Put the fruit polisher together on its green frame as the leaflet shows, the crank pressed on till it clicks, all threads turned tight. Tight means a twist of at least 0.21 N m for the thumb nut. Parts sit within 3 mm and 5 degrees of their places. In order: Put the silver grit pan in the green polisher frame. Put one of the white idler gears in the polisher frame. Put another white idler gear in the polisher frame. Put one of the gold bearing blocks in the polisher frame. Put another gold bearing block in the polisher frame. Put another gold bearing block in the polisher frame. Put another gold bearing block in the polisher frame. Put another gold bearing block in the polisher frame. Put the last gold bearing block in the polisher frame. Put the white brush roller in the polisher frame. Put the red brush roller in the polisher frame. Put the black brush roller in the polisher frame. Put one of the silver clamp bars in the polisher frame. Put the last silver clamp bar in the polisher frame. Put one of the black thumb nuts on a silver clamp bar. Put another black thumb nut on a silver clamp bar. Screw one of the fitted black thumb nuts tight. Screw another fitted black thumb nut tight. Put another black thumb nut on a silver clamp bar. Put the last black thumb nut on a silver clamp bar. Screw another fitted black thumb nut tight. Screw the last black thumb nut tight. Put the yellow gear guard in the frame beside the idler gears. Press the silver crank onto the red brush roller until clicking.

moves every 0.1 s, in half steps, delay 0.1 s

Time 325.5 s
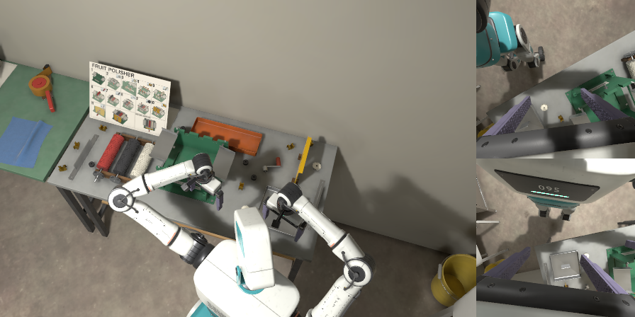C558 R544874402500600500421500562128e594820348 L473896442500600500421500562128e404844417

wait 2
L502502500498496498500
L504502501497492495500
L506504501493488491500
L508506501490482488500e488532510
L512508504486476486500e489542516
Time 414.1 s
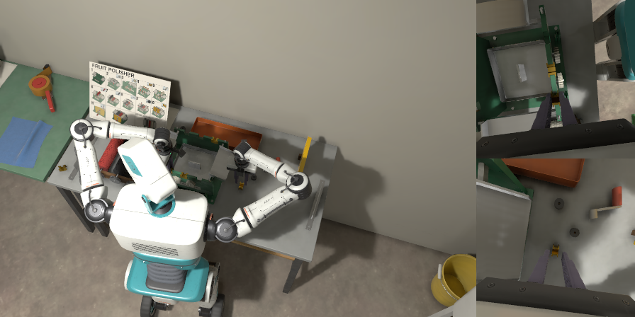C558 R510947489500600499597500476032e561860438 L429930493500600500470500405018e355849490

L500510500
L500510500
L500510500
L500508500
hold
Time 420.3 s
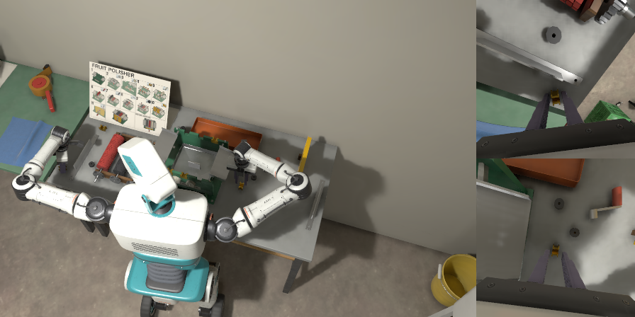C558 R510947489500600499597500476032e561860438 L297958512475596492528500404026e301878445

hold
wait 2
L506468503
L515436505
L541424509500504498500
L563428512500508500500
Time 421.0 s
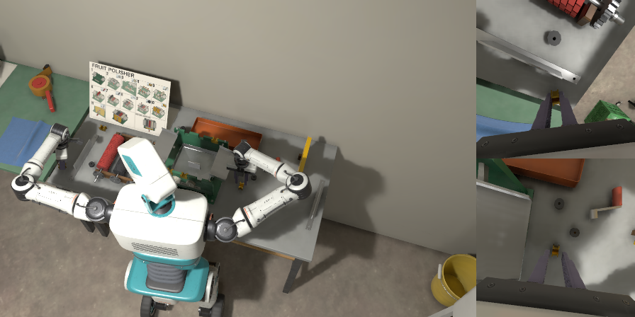C558 R510947489500600499597499476032e561860438 L299949513475597493528500404019e301877444

L580436519500510500500
L590446521498510500500e518466539
L596454522498510498500
L598460522500510498500
L600468523500512498500
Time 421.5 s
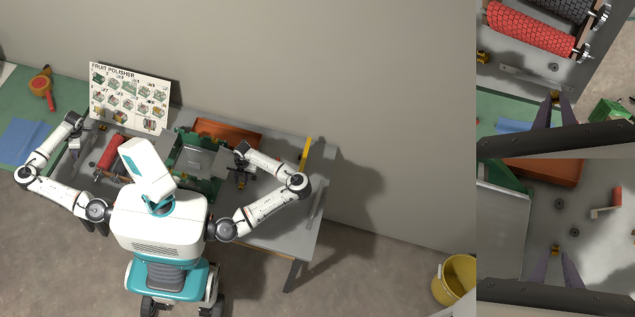C558 R510947489500600499597499476032e561860438 L323934518475597495518500402019e306869456

L602470523500512500500
L602472523500512500500
L604472523500512498500
L604474523500512498500e554468555
L602474523500512498500e558466552
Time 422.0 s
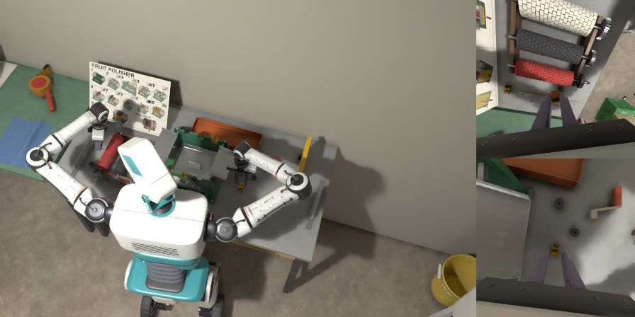C558 R510948489500600499597499476032e561860438 L348926524475597498508500400019e316863469

L602474523500512498500
L602474523500510498500
L602474523500512500500
L602474523500512500500
L603474525502512498500
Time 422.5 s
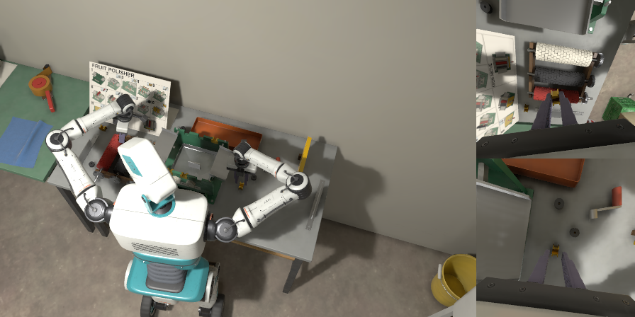C558 R510947489501600499597499476032e561860438 L376919530475597500497499400019e334856483

L602474523502512498500e584476530
L602474523502512500500
L604474523502512500500
L604478523500512500500
L602482523500512498500
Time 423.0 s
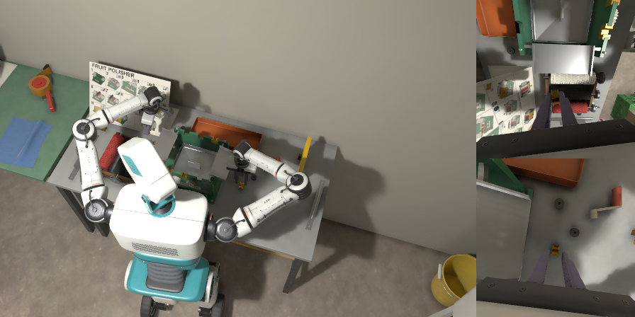C558 R510947489501600499597499476032e561860438 L404912537475597503486500401019e359851492

L604488523502512498500
L603496525502512500500
L601508525502514500500
L596520522502512500500
L576538519504510501500
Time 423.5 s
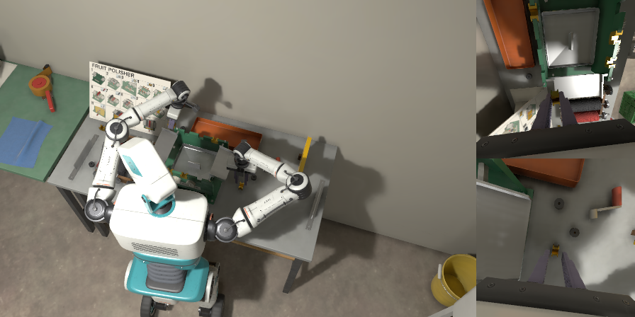C558 R510948489501600499597499476032e561860438 L433910543475597505475499403019e390853493

L552550515
L529550511502504500500
L513542506
L504524503
hold
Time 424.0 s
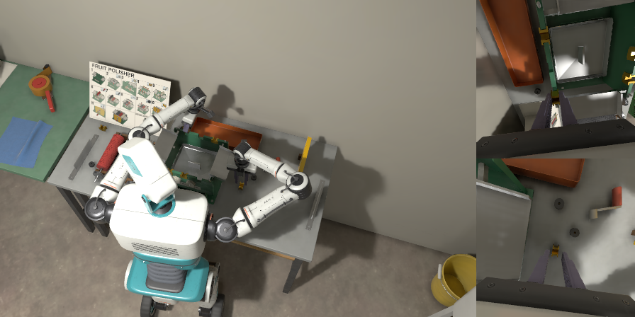C558 R510948489500600499597499476032e561860438 L446922546475597508470500405019e407862490

L498500500
hold
L500500500
L500504502
L500508502
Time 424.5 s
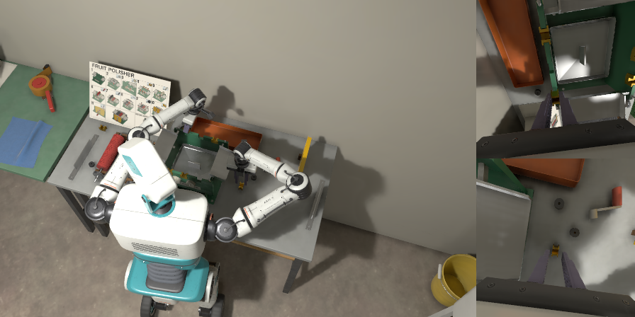C558 R510948489500600499597500476032e561860438 L446923546475597508470500405019e406863491

L500512502
L500512500
L498512500
L500510500
L500510500
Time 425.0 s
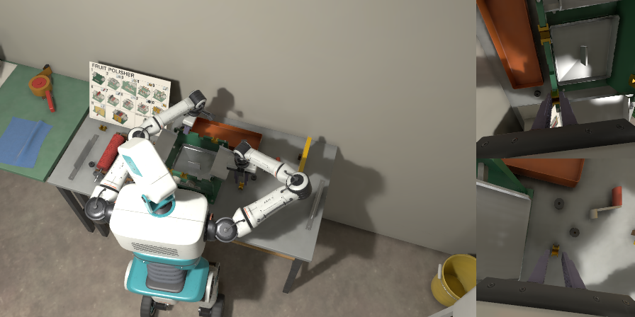C558 R510947489500600499597500476032e561860438 L445926546475597508470500405019e406864491

L500510500
L500510500
L500512500
L500512500
L500510500
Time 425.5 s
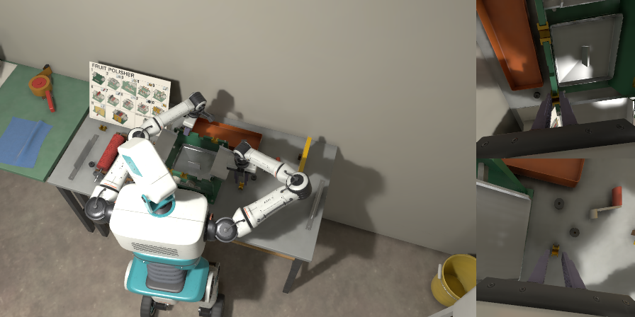C558 R510948489500600499597500476032e561860438 L445930546475597508470500405019e405866492

L500510498
L500512498
L500510500
hold
hold
L500500500
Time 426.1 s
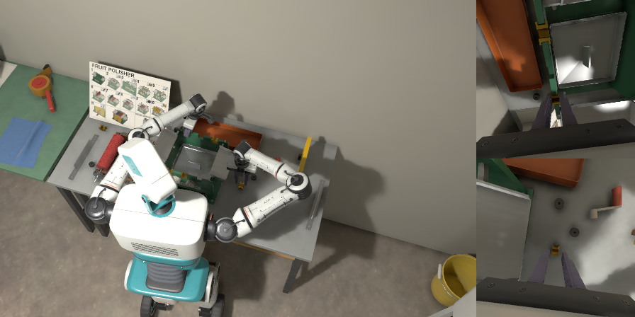C558 R510948489500600500597500476032e561860438 L445932546475597508470500405019e405867492

hold
hold
hold
L500500500500500500513
hold
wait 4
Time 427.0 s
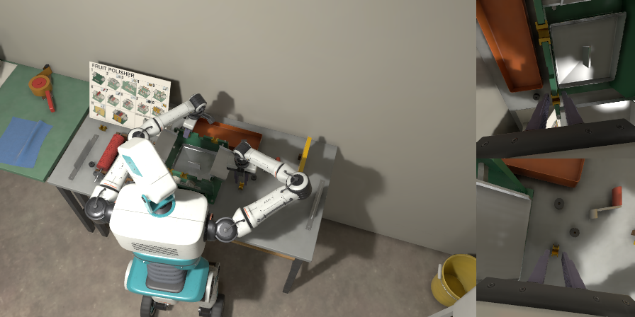C558 R510947489500600499597500476032e561860438 L445932546475597508470500405032e405867492

R500506500 L500488500
R500524500502498500500 L500460500
R500538500 L496434501500496498500
R500540500 L485418504502488498500
R500534502 L472420508506478499500
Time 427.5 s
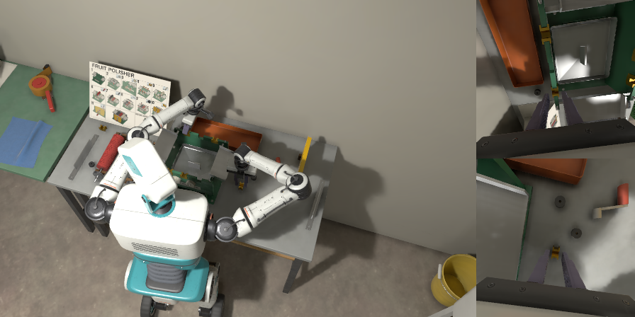C558 R510953489500600500597500477032e561861439 L445922546476597508472501404032e405863491

R498528500 L462440508509470497500
R500520498500500502469 L454462511509466497500
R500512500 L451478512509464497500
R500504500500500500500 L454488511509464497500
R500502500 L454494509509464497500
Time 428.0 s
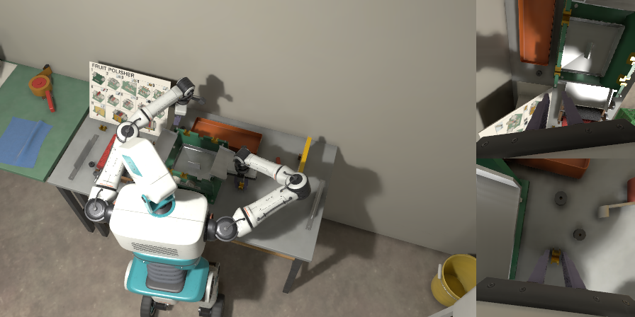C558 R510959489499600500597501477032e561864440 L434909549476597508502509400032e397855492

R500500500 L454498511509462497500
L454502511509462497500
L454504511509464497500
L454506511509464497500
L454510511509464497500
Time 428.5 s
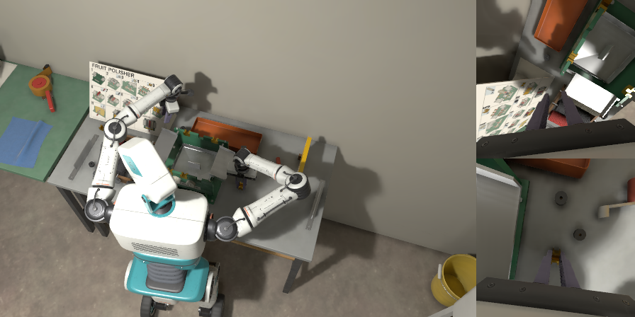C558 R510959489500600500597500477018e561864440 L421909552476597508536517408032e385853494

L454512511509464497500
L454512511509464497500
L454512511509464497500
L453514513511464498500
L453514513511464498500
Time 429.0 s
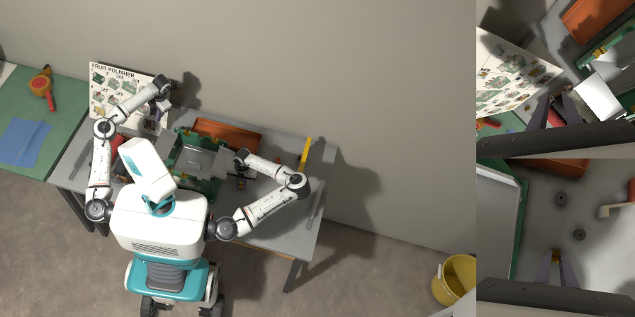C558 R510959489500600500597500477018e561864440 L408912555476597508566522428032e374854495

L454514511509464495500
L454514511509464495500
L454514511509464497500
L454512511509464497500
L454512511511464498500
